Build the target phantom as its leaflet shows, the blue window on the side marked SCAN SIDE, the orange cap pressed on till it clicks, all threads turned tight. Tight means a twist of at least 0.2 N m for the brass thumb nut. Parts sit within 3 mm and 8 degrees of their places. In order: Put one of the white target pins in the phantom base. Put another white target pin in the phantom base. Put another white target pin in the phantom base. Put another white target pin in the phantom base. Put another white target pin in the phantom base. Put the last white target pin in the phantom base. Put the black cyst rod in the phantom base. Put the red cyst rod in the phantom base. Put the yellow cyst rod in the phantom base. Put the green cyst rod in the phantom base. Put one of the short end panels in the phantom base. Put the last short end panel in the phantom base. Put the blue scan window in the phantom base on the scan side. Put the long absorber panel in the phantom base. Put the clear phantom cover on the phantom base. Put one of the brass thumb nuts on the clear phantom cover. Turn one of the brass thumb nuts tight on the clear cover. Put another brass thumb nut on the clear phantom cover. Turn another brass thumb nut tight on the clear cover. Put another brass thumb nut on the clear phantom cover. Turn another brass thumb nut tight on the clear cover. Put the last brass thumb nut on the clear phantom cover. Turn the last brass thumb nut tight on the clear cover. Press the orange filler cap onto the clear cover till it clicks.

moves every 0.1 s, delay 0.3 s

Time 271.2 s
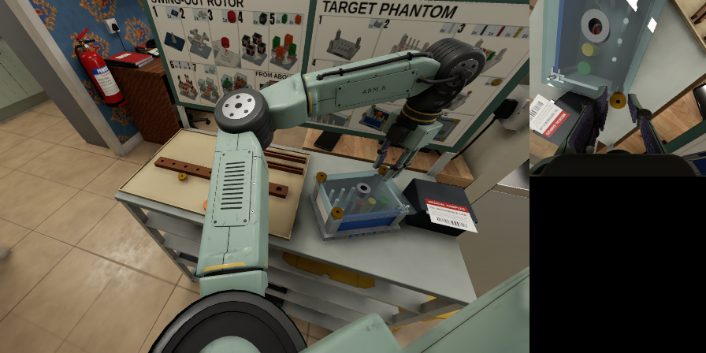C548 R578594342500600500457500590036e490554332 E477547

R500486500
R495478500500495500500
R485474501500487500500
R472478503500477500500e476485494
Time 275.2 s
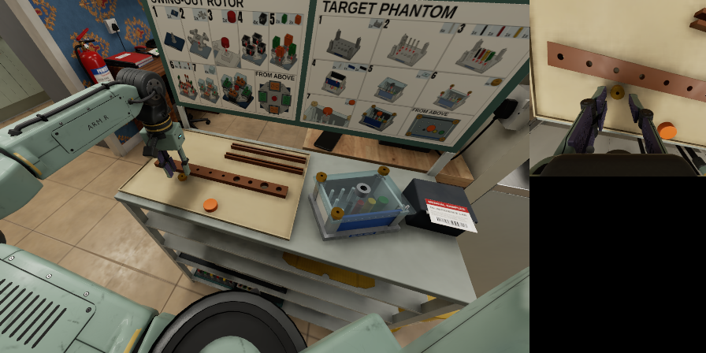C548 R434609357500600500600500492036e409552270 E477547

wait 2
R500506501
R500512502
R500514502
R500513500
R500508500
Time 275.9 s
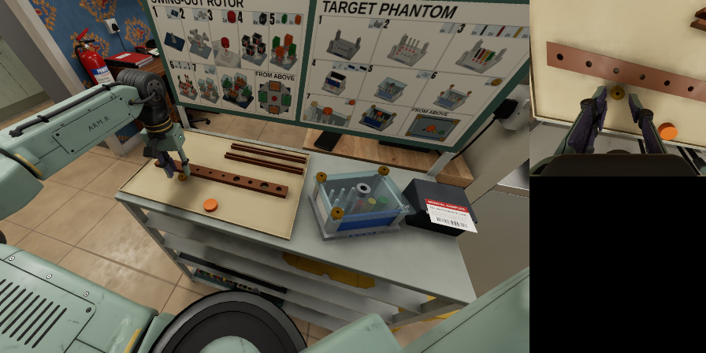C548 R434611358500600500600500492036e409553271 E477547

hold
R500500500
R499500499500500500479
hold
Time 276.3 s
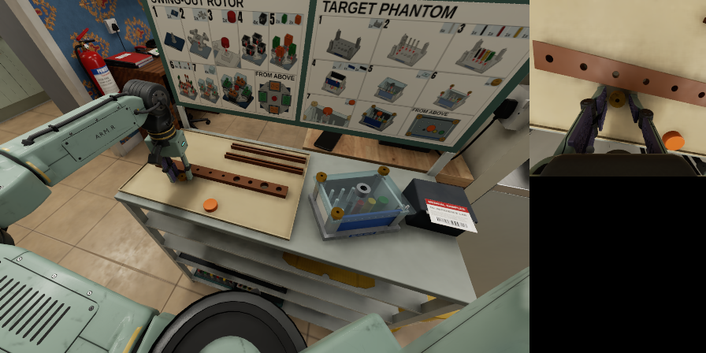C548 R434615358500600500600500492036e408555271 E477547

R500500500
hold
hold
hold
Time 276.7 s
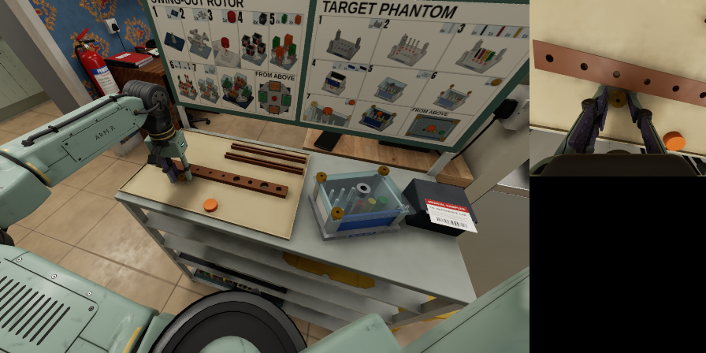C548 R434615358500600500600500492027e408556271 E477547

hold
hold
hold
hold
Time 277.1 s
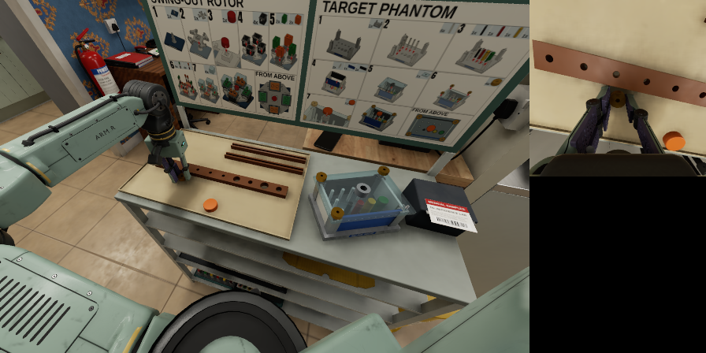C548 R434615358500600500600500492024e408556271 E477547

R500491500
R502481500e504487500
R507467498500499501500
R513457496500497501500
R522454494500496500500e509475500
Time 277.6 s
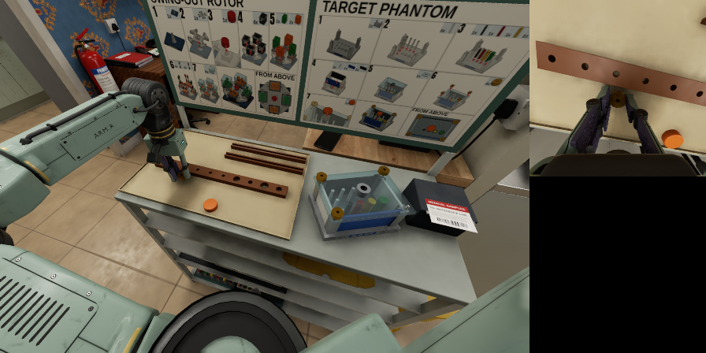C548 R434613358500600500600500492024e408555271 E477547

R531458492499495499500e510477502
R539466489499494500500e507490507
R544473488499493500500e506494508
R548479487500493499500e508490509
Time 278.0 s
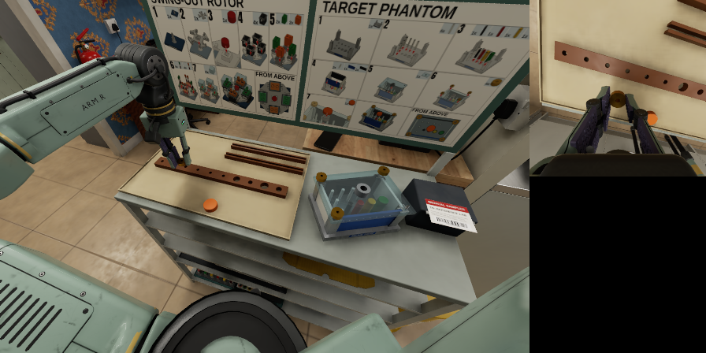C548 R443594355500600500600500498024e413543271 E477547

R551483486500492499500e507496514
R551490485499492500500e507498516
R551494485499492499500e510494517
R552496485500492499500e510499521
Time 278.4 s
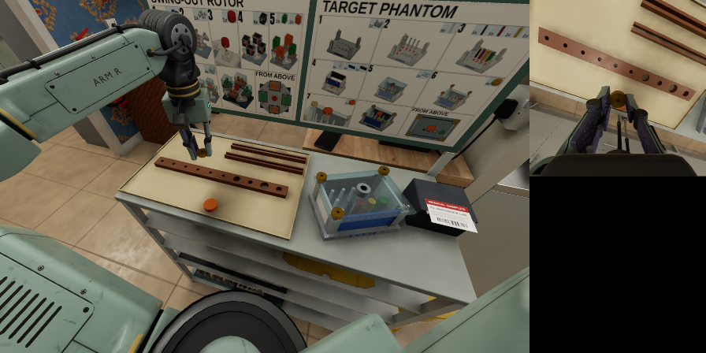C548 R463583349499600501600500509024e415540275 E477547

R553497485500492499500e513498524
R554499486500492500500e516500529
R554500486500491500500e519499530
R553501485500491499500e520503532
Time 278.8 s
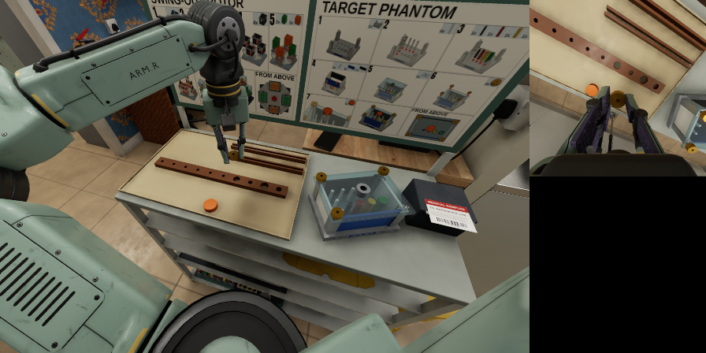C548 R485581343499600500598500520024e420539283 E477547

R551500486500492499500e523501532
R552500485500492499500e527502534
R552500486500492499500e532500533
R553500485500492499500e535502534
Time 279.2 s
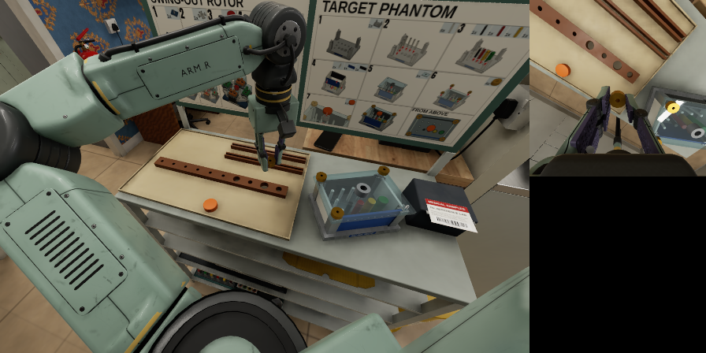C548 R508581336499600500594501533024e430539297 E477547

R552500485500491499500e538501531
R553500485500491499500e542503531
R553500486500492499500e545502528
R552501486500492499500e546504526
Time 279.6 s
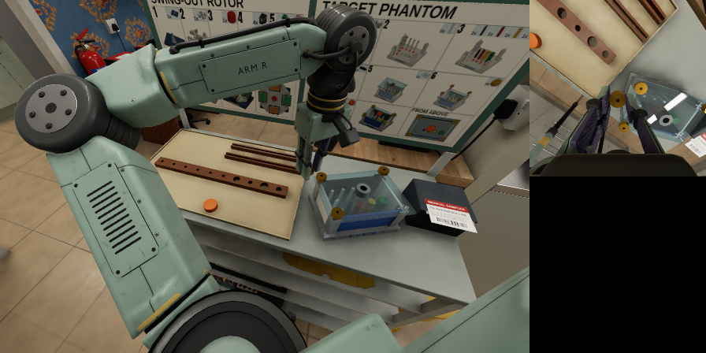C548 R530581330499600500590500544024e444539311 E477547

R551501486500492499500e549504523
R553501485500492500500e550497516
R553501485500492500500e552499513
R551502485501492499500e551505512
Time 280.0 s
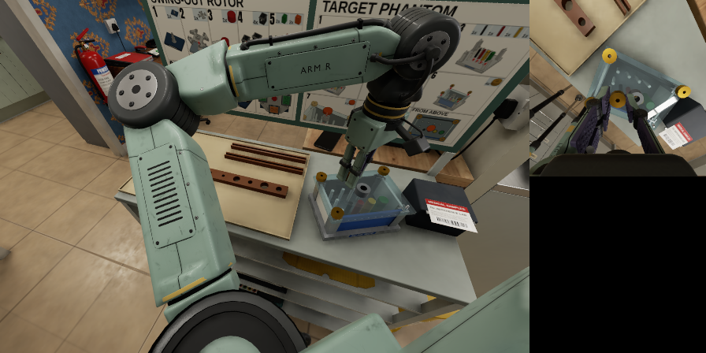C548 R553582323500600500584500555024e465540322 E477547

R547504487500492499500
R536505490500494499500
R524505493500496499500
R511505497
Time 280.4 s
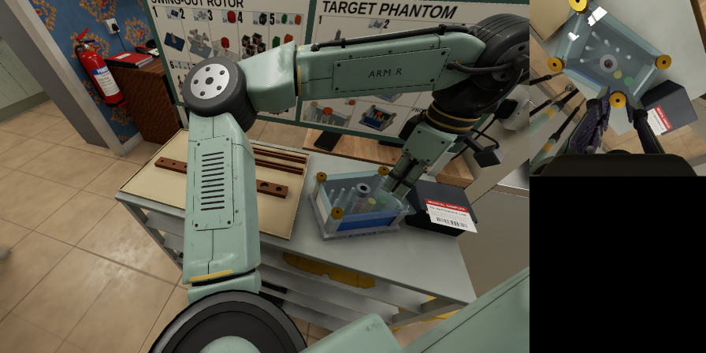C548 R575583317499600500576501565024e487540326 E477547

R503506500
R500505501
hold
R500501500
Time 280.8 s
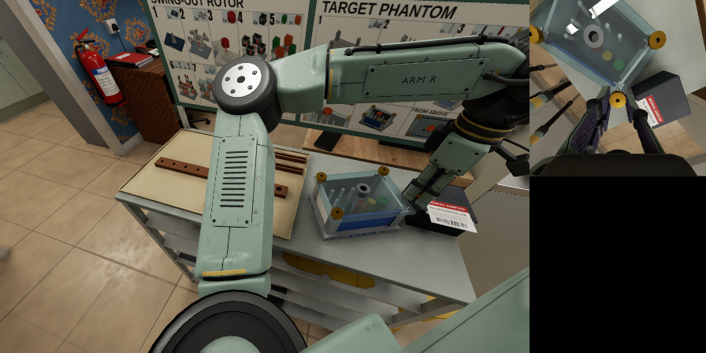C548 R581585315500600500574500567024e493540326 E477547

hold
hold
hold
R500506500
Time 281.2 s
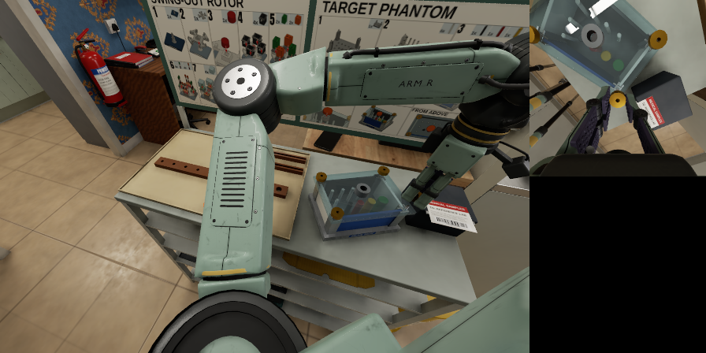C548 R581586315500600500574500567024e493541327 E477547

R500512499
R500513499
R500511500
R500510500
R500508500
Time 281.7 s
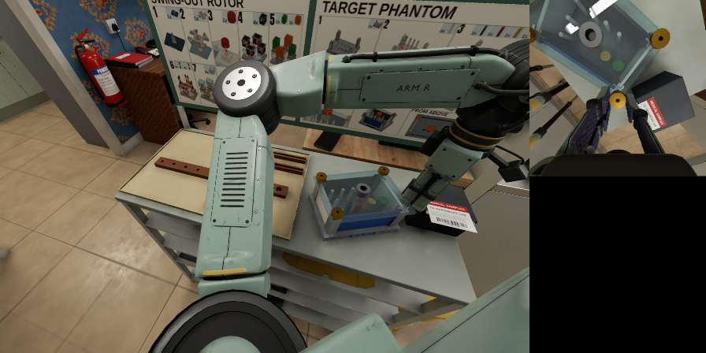C548 R581589315500600500574500567024e493542328 E477547

R500504500
hold
hold
R500502500500522500500
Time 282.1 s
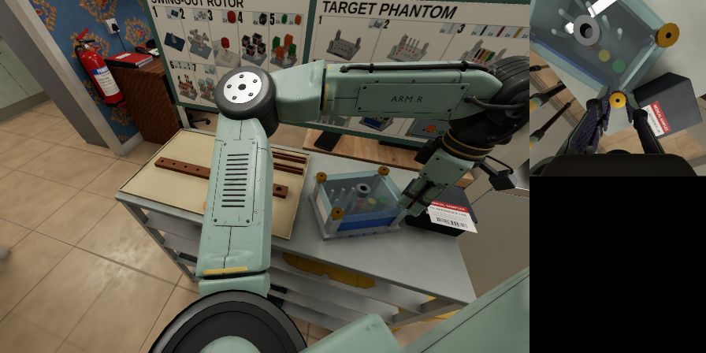C548 R581593315500600500574500567024e493544328 E477547

R500503500500545500500e503515506
R500502500500556500500
R500502500500555500500
R500502501500556500500e504519506
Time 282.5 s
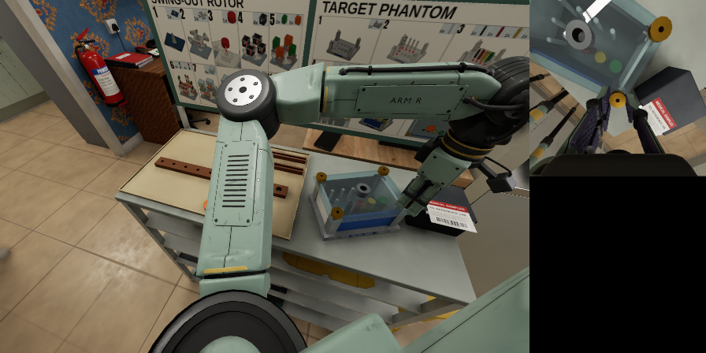C548 R581593315500600500587500550024e493545329 E477547

R500502501500557500500e501507502
R500503501500557500500e499501500
R500503501500557500500e499503501
R500502501500557500500e499499500
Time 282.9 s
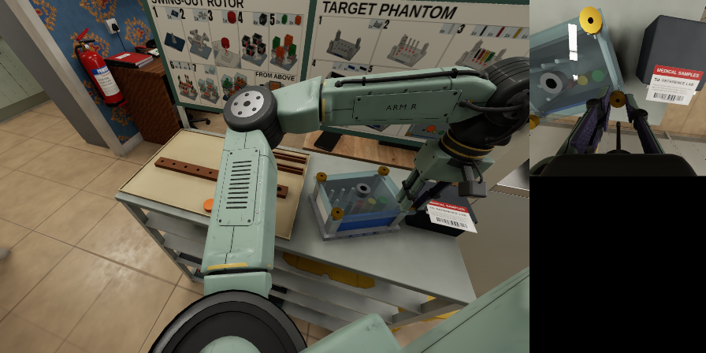C548 R581593315500600500593500462024e495553331 E477547

R500502501500555500500e499503501
R500502501500555500500e499498499
R501502501500556500500e500500500
R501503501500557500500e501504501
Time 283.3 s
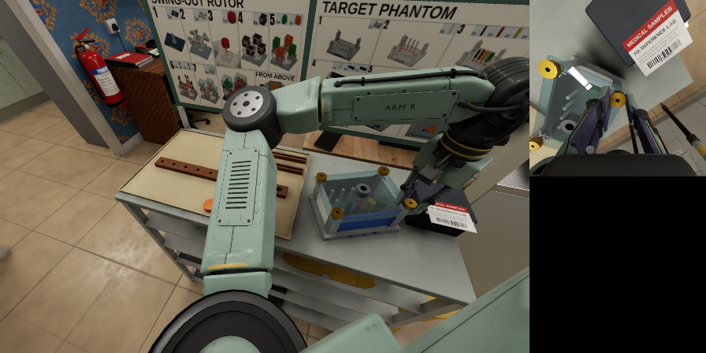C548 R581593315500600500535500406024e494553332 E477547

R501503501500556500500e501501500
R501502501500556500500e501503501
R501502501500557500500e500499500
R501502501500556500500e501500500
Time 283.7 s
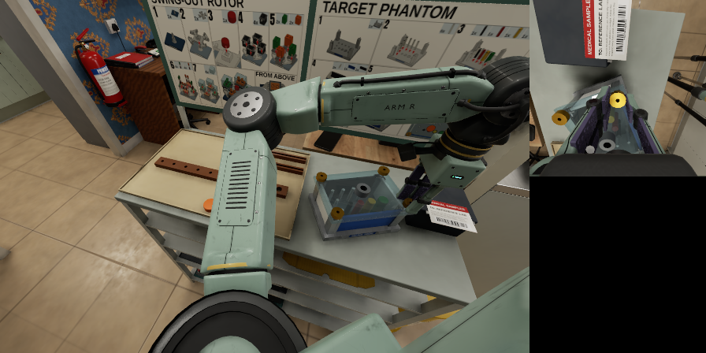C548 R581592315500600500466500406024e495553332 E477547

R501502500500555500500e500498499
R501502500500555500500e500500500
R501502500500556500500e503504501
R501502500500557500500e501500500
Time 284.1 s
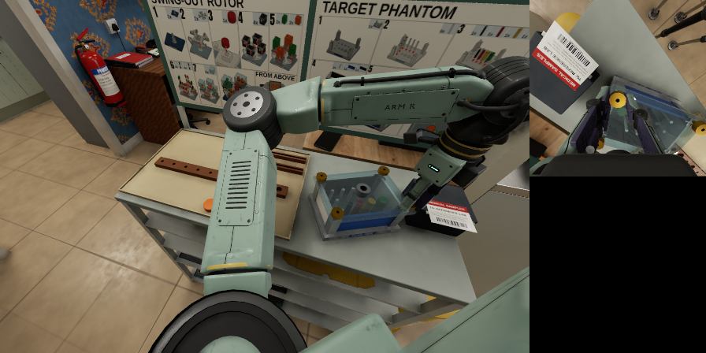C548 R581593316500600500405500470024e494553331 E477547

R501502500500557500500e501501500
R501502500500555500500e500499500
R501502500500555500500e500499500
R501502500500555500500e501506502
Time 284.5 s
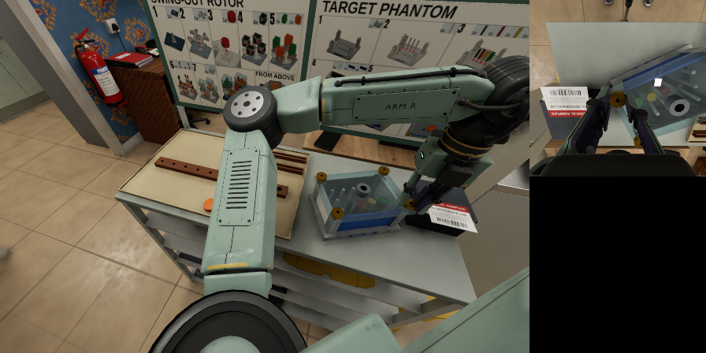C548 R581593316500600500413500550024e495553332 E477547

R500502500500553500500
R500502500500535500500
hold
hold
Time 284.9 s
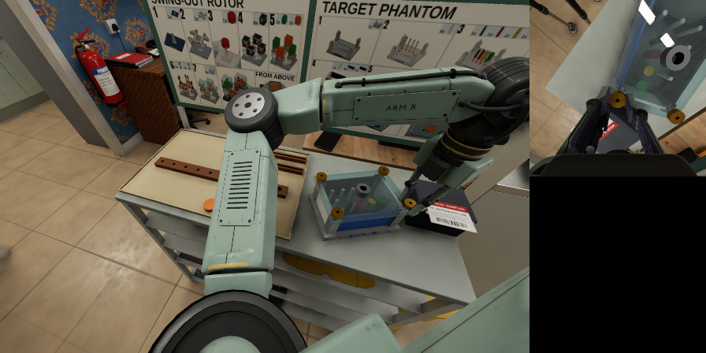C548 R581593315500600500474500597024e496555332 E477547

hold
R500502500500500500510
R500502500500497500500e498496499
R499501501500478500500e496490497
R499499501500456500500
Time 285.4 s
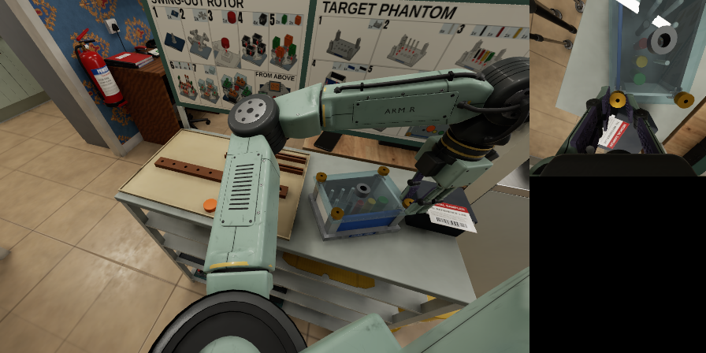C548 R581593315500600500485500599024e496557333 E477547

R499499500500446500500e494483495
R499500500500445500500
R500500500500445500500e495481494
R500500500500444500500
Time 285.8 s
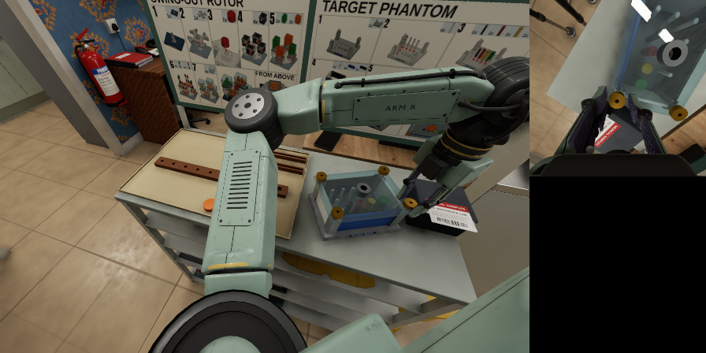C548 R581593315500600500445500583034e494551331 E477547

R500499500500443500500e497488495
R500500499500445500500e499496498
R500500500500444500500e500501500
R500500499500445500500e500500500
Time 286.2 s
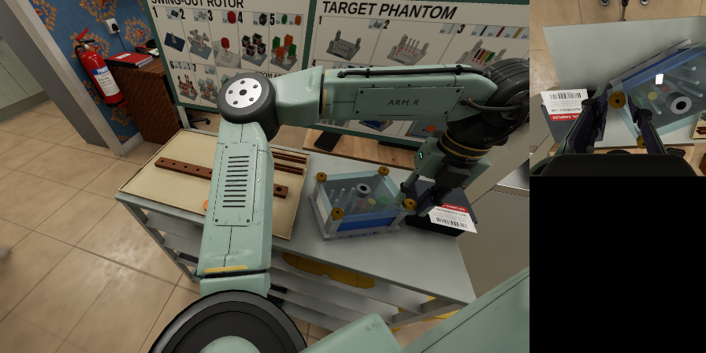C548 R581593315500600500401500517034e492545329 E477547

R500500500500444500500
R500499500500444500500e500499500
R500500500500445500500e501501501
R501500500500443500500e501503501
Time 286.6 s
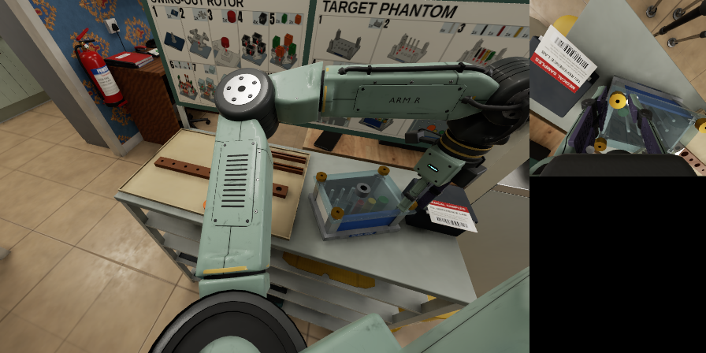C548 R581593315500600500415500447034e492544328 E477547

R501500500500444500500e501500500
R500500499500445500500e501502501
R500500500500443500500e500499500
R500500500500445500500e501501500
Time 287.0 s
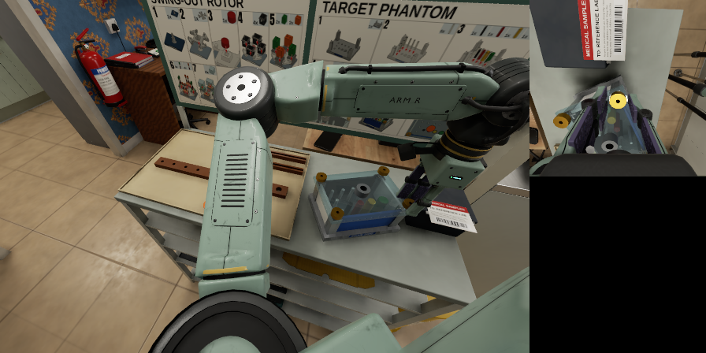C548 R581593315500600500491500400034e493544328 E477547

R501500501500443500500
R501500500500443500500e501501500
R500499500500443500500
R500500500500444500500e500502501
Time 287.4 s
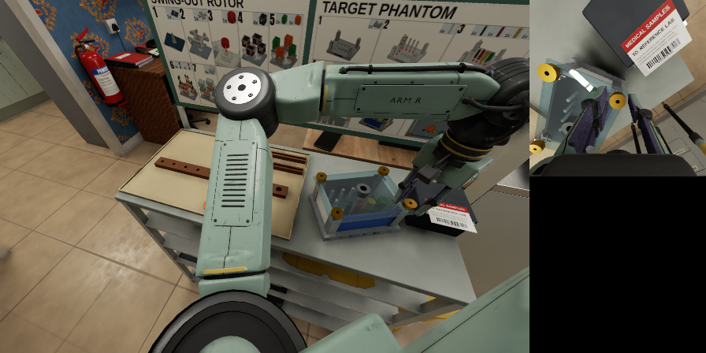C548 R581593315500600500559500419034e493544328 E477547

R500500501500445500500e500499500
R500500500500445500500e501504502
R499500500500445500500
R500501500500448500481
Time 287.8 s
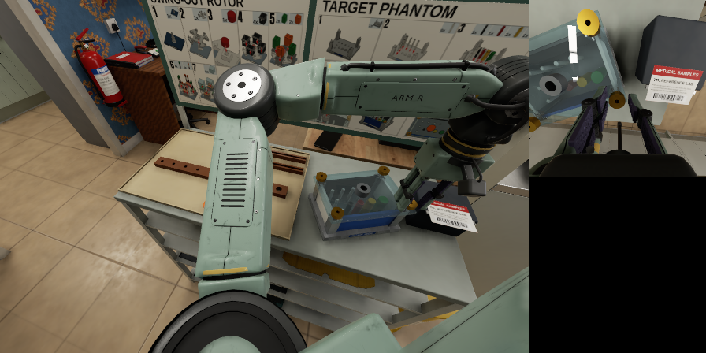C548 R581593315500600500600500491034e493543328 E477547

R500500500500467500500
R500500500500492500500
R500501500500521500500
R501501500500544500500
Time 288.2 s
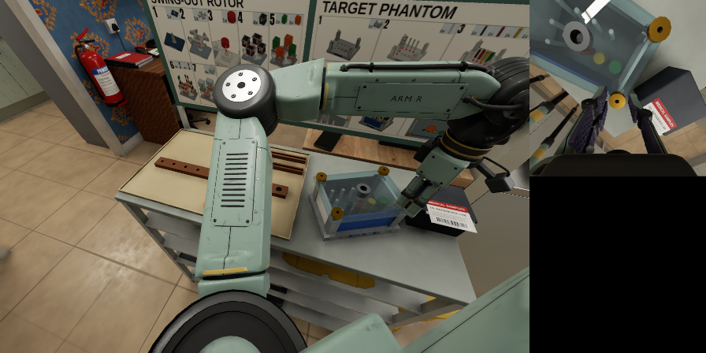C548 R581593315500600500576500565033e492542327 E477547

R501501500500554500500e504520508
R501501500500556500500
R500501500500557500500
R500501500500557500500e504517505
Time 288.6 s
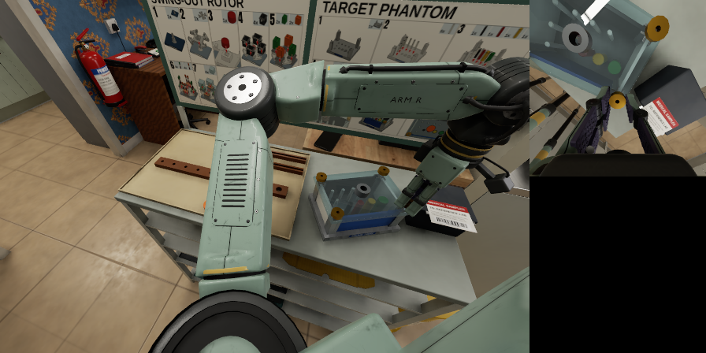C548 R581593315500600500593500538025e493547329 E477547

R500501500500557500500e499503501
R500501500500557500500e500500500
R500501500500557500500e499499500
R500501500499557500500e500500500
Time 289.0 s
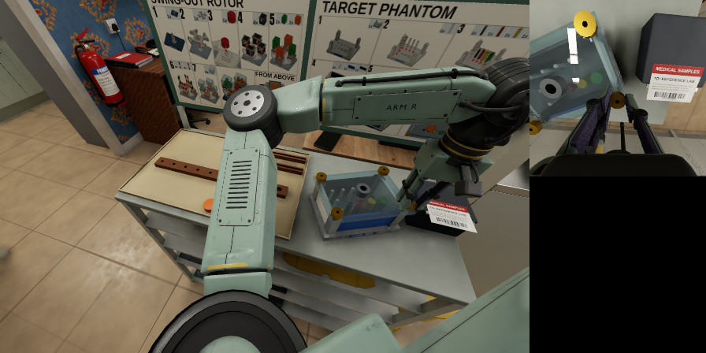C548 R581593315500600500590500457024e495552331 E477547

R500501500500557500500
R500501500500556500500e500501500
R500501500500555500500e499500500
R500501500500556500500e499497499
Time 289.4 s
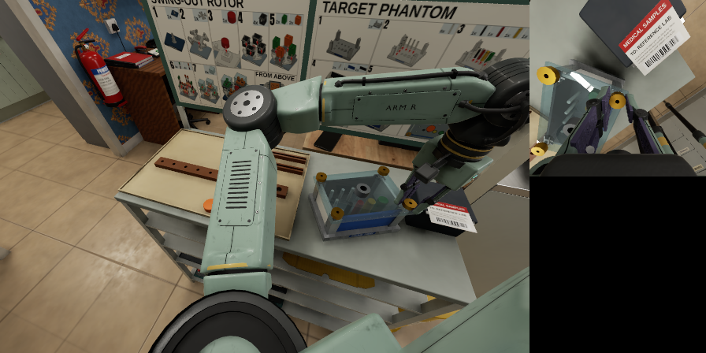C548 R581593315500600500538500407024e495552331 E477547

R500501501500556500500e499497499
R500501501500556500500e500503501
R500501501500556500500e500500500
R500501501500556500500e500503501
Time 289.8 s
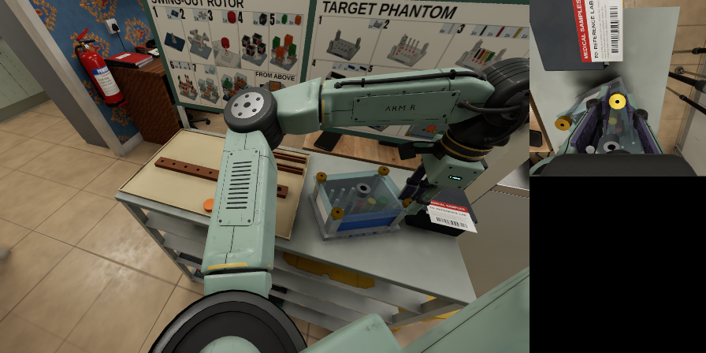C548 R581593315500600500448500415024e494552331 E477547

R500501501500557500500e499497499
R500501501500557500500e500500500
R500501501500557500500e500497499
R500501501500556500500e500500500
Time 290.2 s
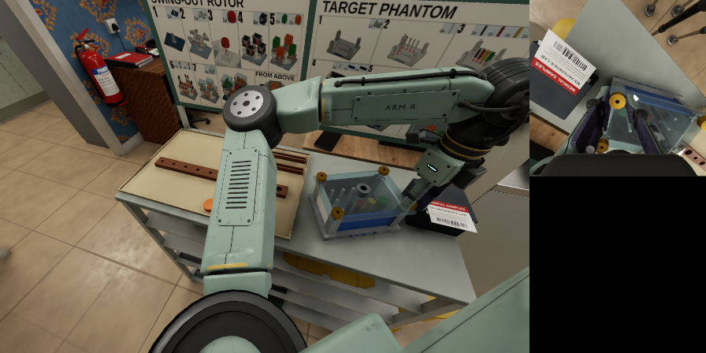C548 R581593315500600500402500479024e494553332 E477547

R501501501500555500500e502506502
R501501501500555500500e501500500
R501501501500556500500e500500500
R501501501500553500500
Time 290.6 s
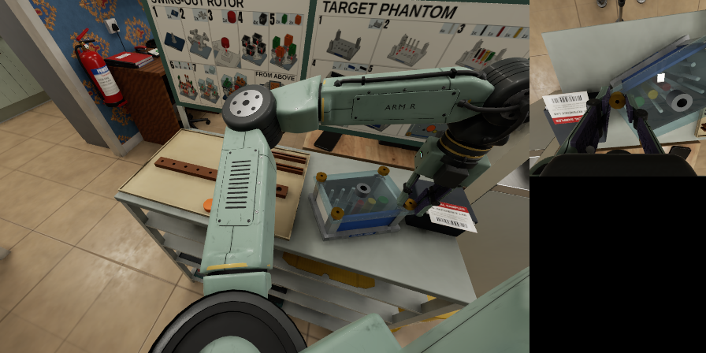C548 R581593315500600500420500560024e495553332 E477547

R501501501500533500500
hold
hold
hold
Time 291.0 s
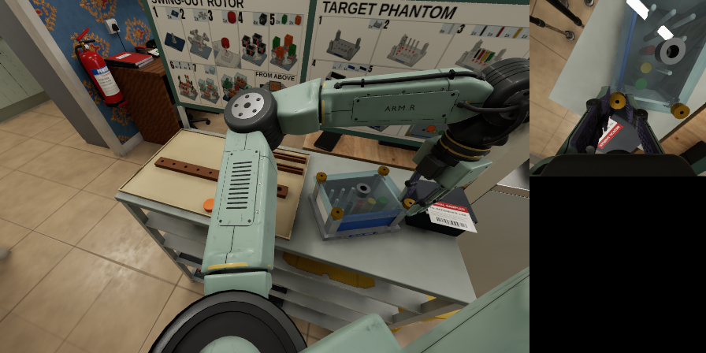C548 R581593315500600500483500599024e496556332 E477547

R501500501500500500510
R501500501500496500500
R501499501500477499500e496490497
R500499500501456499500
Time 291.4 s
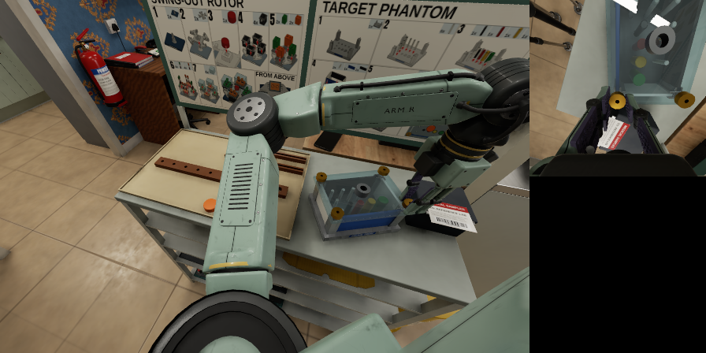C548 R581593315499600500488500599024e496556332 E477547

R499499499501446500500e494480494
R499500499500443500500
R500500500499443500500e495481493
R500500500500444500500
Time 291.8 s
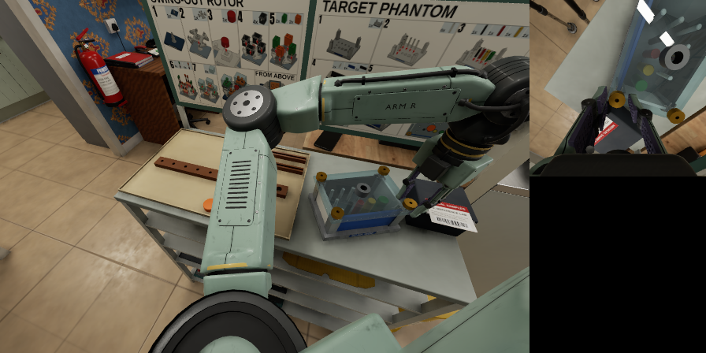C548 R581593315500600500448500585034e495552331 E477547

R500500500500444500500e498493497
R500500499500445500500
R500500500500444500500e500502501
R500500500500444500500
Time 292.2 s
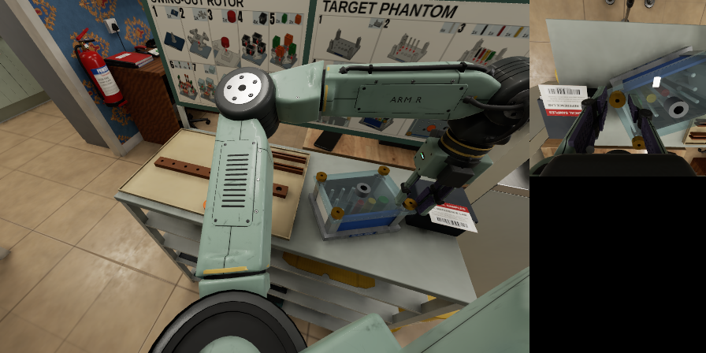C548 R581593315500600500400500508034e493544328 E477547

R500500500500443499500e500504502
R500500500500443500500
R501500499500443500500e501503501
R501500500500443500500
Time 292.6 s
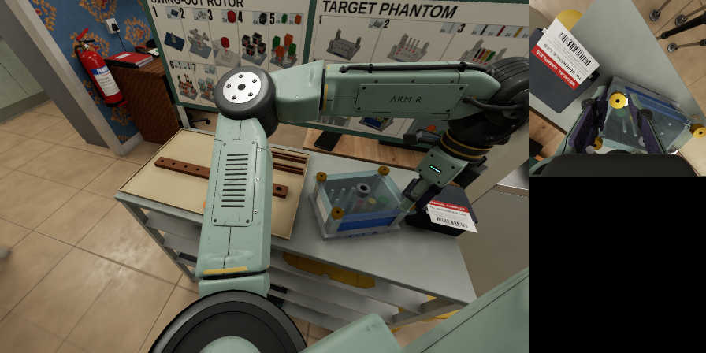C548 R581593315500600500426500432034e492544328 E477547

R500500500500444500500e501502501
R500500500500444500500
R501500500500445500500e501502501
R500500500500443500500
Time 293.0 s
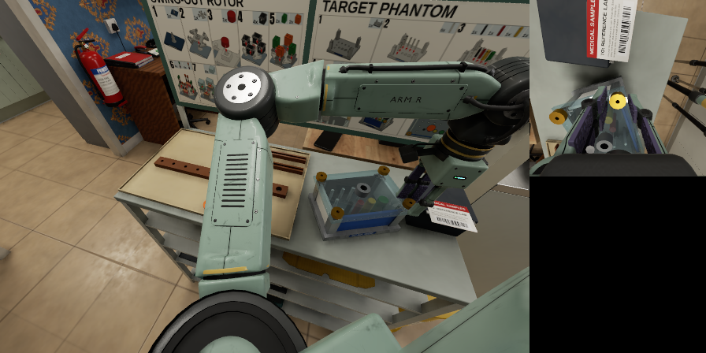C548 R581593315500600500502500400034e492544328 E477547

R500500500500444500500e500501500
R500500500500443500500e500500500
R500500500500445500500e501503501
R500500500500443500500e500501501
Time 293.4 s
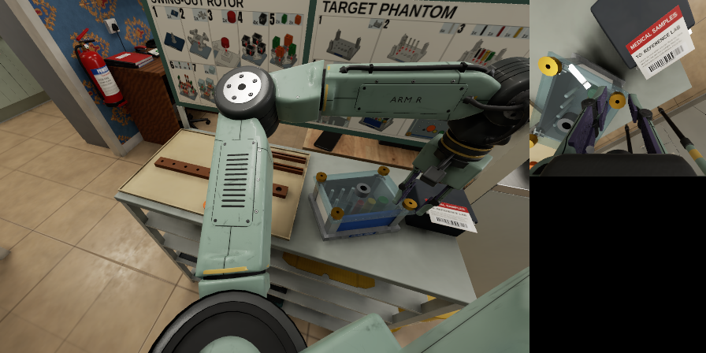C548 R581593315500600500575500434034e493544328 E477547

R500500500500444500500e500502501
R500500501500444500500e500500500
R500500501500444500500e499496498
R500500500500447500481e500500500
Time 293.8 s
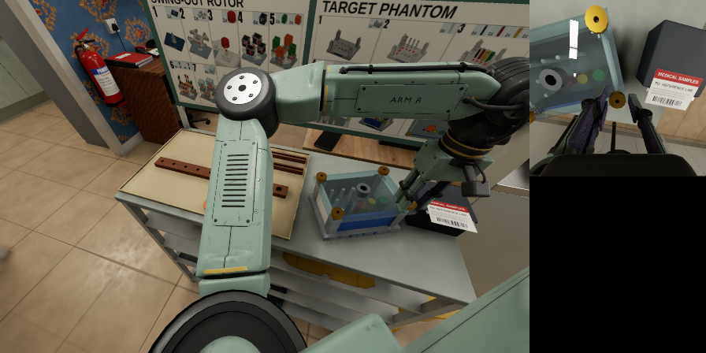C548 R581593315500600500600500500034e493544328 E477547

R500501500500467500500
R500502500500491500500
R500501500500521500500
R501500500500544500500
